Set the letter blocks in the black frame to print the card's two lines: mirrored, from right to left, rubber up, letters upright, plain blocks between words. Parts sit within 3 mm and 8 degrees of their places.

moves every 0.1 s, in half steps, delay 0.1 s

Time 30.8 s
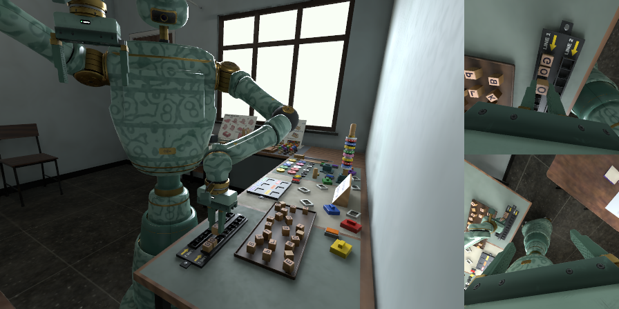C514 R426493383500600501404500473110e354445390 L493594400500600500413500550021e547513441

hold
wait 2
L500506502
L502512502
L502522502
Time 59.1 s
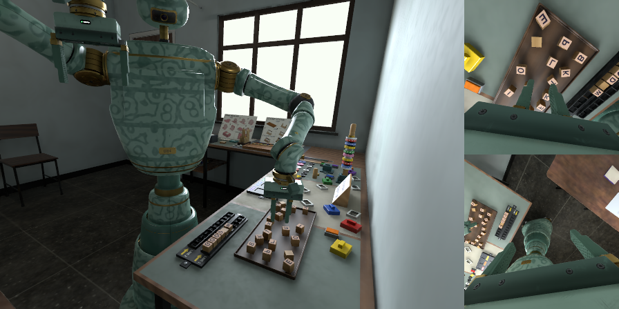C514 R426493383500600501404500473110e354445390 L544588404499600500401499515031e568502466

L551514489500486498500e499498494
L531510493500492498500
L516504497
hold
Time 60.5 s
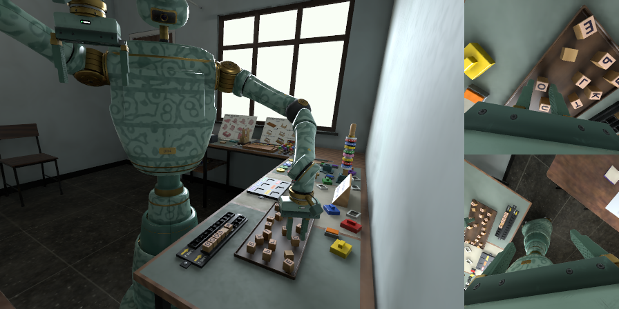C514 R426493383500600501404500473110e354445390 L555602402500600500400500505031e564507462

hold
L500498500
L500498502500500500482
hold
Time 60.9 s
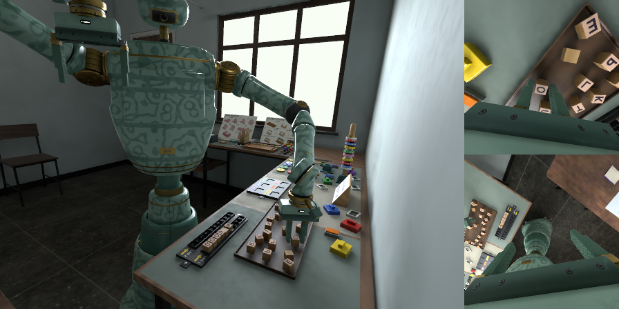C514 R426493383500600501404500473110e354445390 L554604402500600500400500505031e563508462

hold
hold
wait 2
L500468500500500500490
L496436501
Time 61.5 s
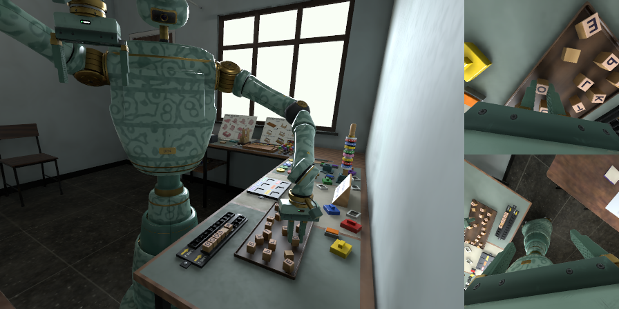C514 R426493383500600501404500473110e354445390 L555604402500600500400500505021e564508462

L473432510500506500500
L447446520500512500500
L422466527502520500500
L405484533502526500500
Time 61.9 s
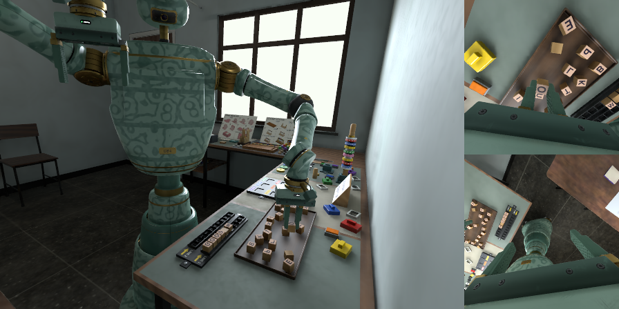C514 R426493383500600501404500473110e354445390 L549591404500600499400500509021e568502466

L395494537500528502500
L395498537500530502500
L395502537500530500500e486514474
L397506536502528500500
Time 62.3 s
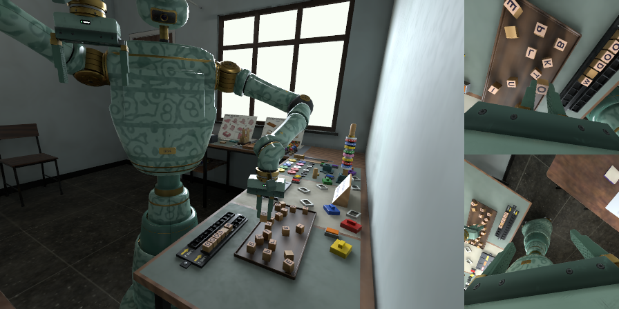C514 R426493383500600501404500473110e354445390 L528589411500600499404500529021e567504466

L413514531502526500500
L430524525500522502500
L455524518500514502500
L473518510
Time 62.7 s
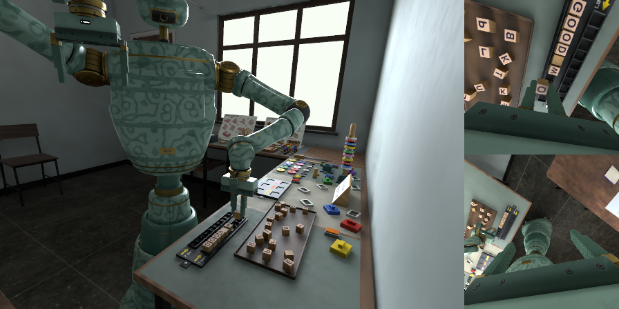C514 R426493383500600501404500473110e354445390 L509592418500600500412500547021e562509460

L487510505500502500500
hold
hold
hold
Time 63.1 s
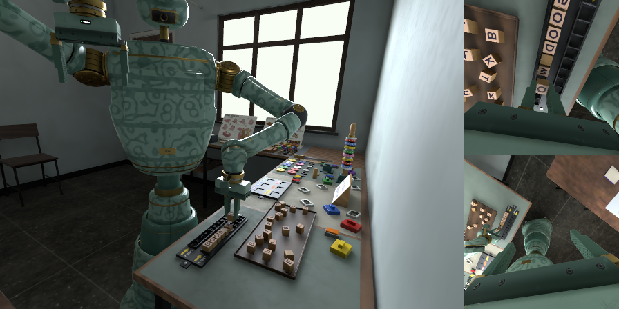C514 R426493383500600501404500473110e354445390 L505595420500600500413500550021e560511458

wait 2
L502504498
L502512498500502500500
L500522500
L500528502
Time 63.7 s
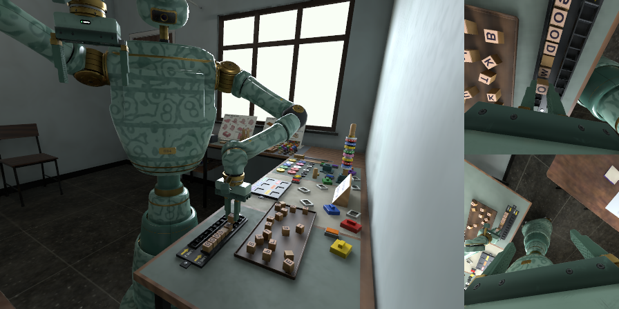C514 R426493383500600501404500473110e354445390 L505597419500600500414500550021e560512458

L500524502
L500516500
L500514500
L500514500
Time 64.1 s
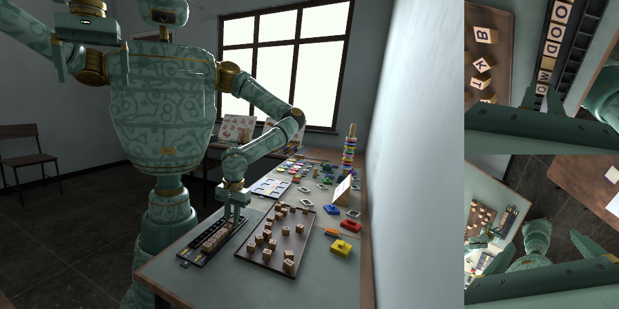C514 R426493383500600501404500473110e354445390 L505602420500600500414500550021e558515458

hold
hold
L500502500500500500510
hold
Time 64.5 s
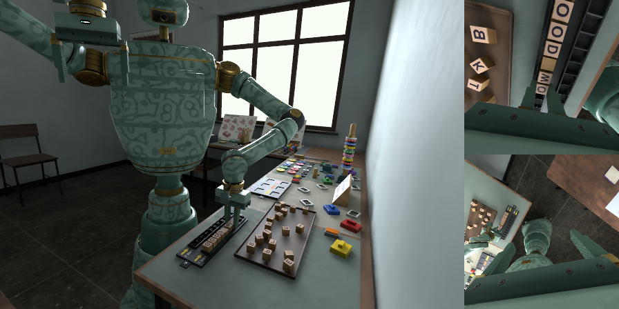C514 R426493383500600501404500473110e354445390 L505603420500600500414500550021e558515458

hold
hold
L498494502
L498474502
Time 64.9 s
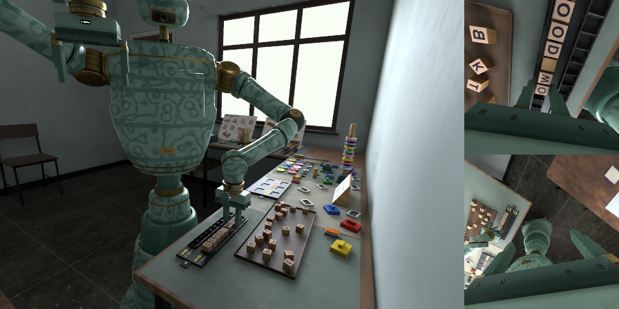C514 R426493383500600501404500473110e354445390 L505603420500600500414500550031e558515458

L505452503
L527446521500498500500
L550450542500496500500
L572460560500492500500
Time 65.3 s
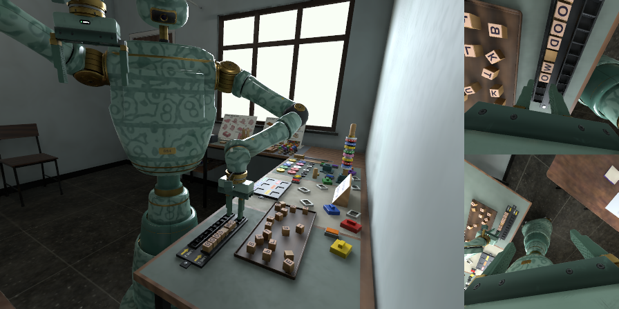C514 R426493383500600501404500473110e354445390 L509594423500600500413500550031e562511461

L587468571500490500500
L592476576500490500500
L594484578500490500500
L594496578502490500500
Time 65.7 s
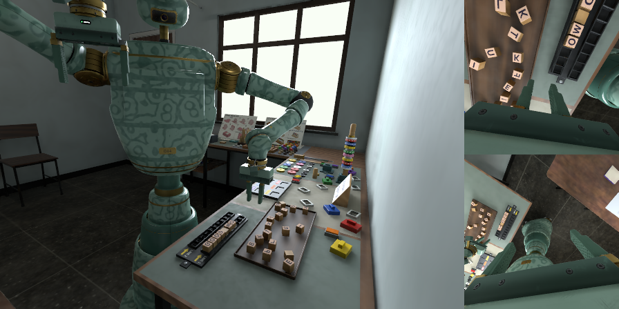C514 R426493383500600501404500473110e354445390 L528587437500600499410500544031e572499481

L592506576502490500500
L582514566500492500500
L567518555500494500500
L545516537500496500500
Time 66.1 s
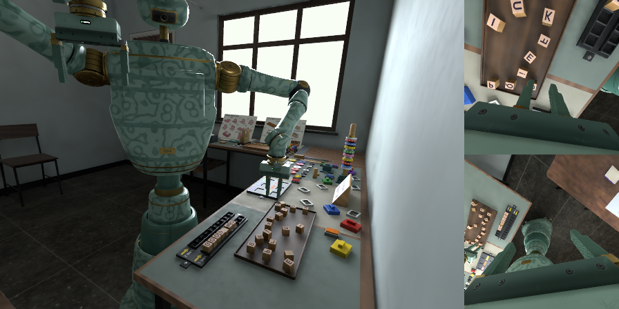C514 R426493383500600501404500473110e354445390 L547589452500600499407500538031e574487500

L529514522500496500500
L515508511
hold
hold
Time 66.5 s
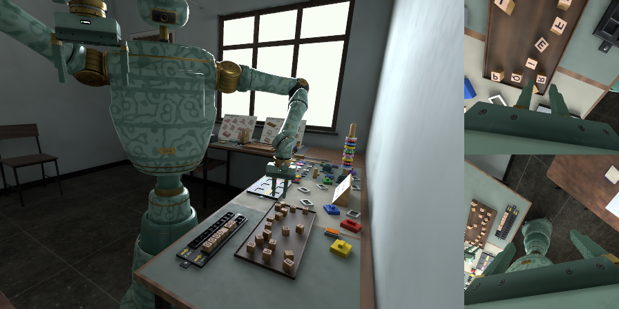C514 R426493383500600501404500473110e354445390 L553592457500600500407500536031e574484504

hold
hold
L500514502
L501530504
L501542504502500500500
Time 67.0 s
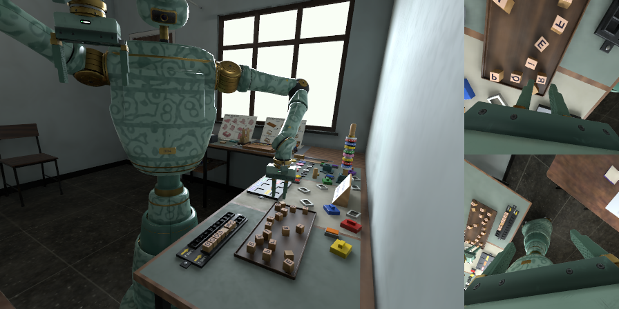C514 R426493383500600501404500473110e354445390 L553594457500600500407500536031e574485503

L500546502
L500538502
L500526500
L500512500
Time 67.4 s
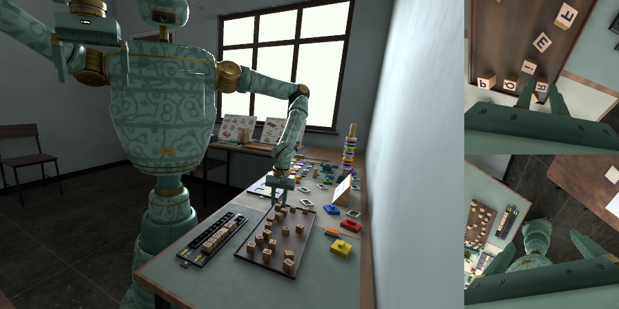C514 R426493383500600501404500473110e354445390 L553603457500600501407500536031e574491499

hold
hold
L498500500500500500482
hold
hold
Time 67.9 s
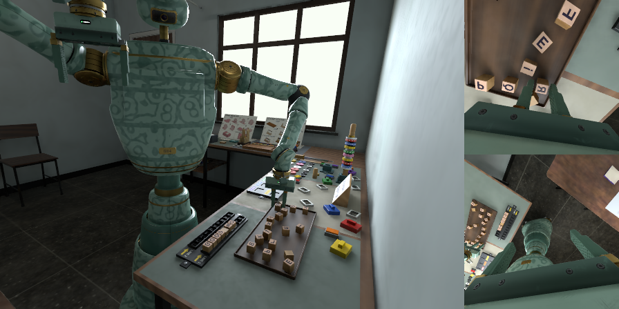C514 R426493383500600501404500473110e354445390 L553604457500600500407500536029e573492498

hold
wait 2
L500468500
L500438500500502500500
L493442495500514500500
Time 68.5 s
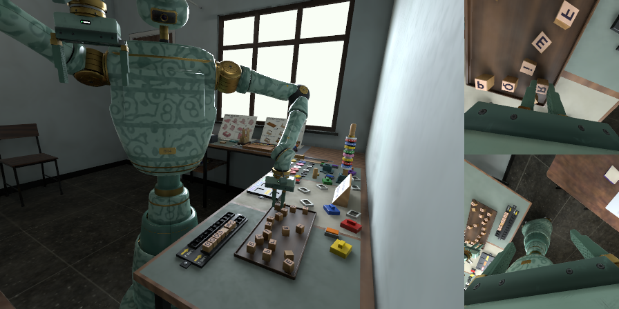C514 R426493383500600501404500473110e354445390 L553601457500600500407500536021e574490499

L483464489500530500500
L476474483500552500500
L471476478500570500500
L466482475500576500500
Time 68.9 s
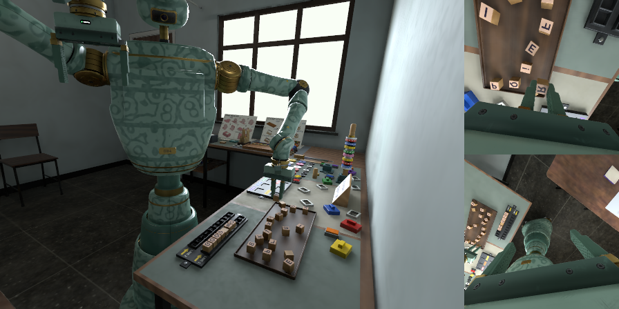C514 R426493383500600501404500473110e354445390 L550592455500600500417500556021e574486502

L464488473500576502500
L464494473500578502500e502514471
L464498473500578500500e503514465
L464498473500578500500
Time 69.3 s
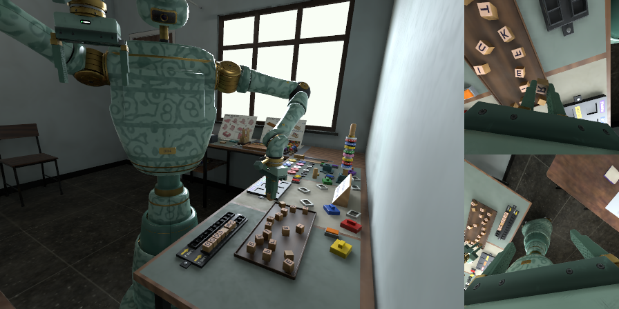C514 R426493383500600501404500473110e354445390 L542589449500600500461500592021e574489497

L462498473500576502500
L462498473500576502500
L464498473498576500500
L463498471498578500500
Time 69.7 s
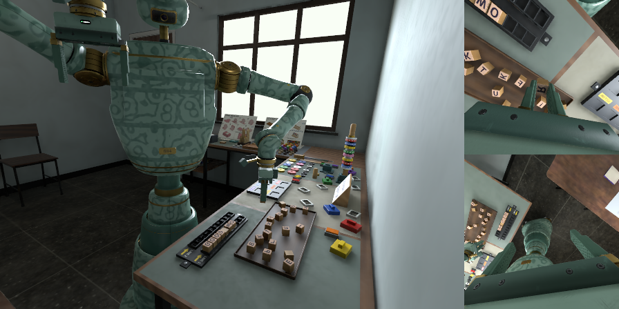C514 R426493383500600501404500473110e354445390 L534589444500600500518500598021e574493489

L463498471500578502500
L464500473500576500500
L464502473500576500500
L462502473500578502500
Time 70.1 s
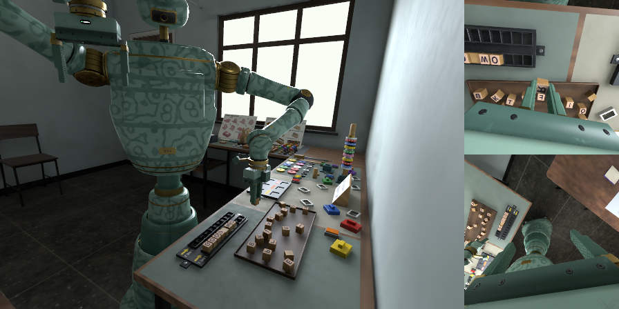C514 R426493383500600501404500473110e354445390 L526589437500600500569500572021e572497481

L464502473500578502500e488510452
L464504473500576500500
L464506473500576500500
L466510475500578500500
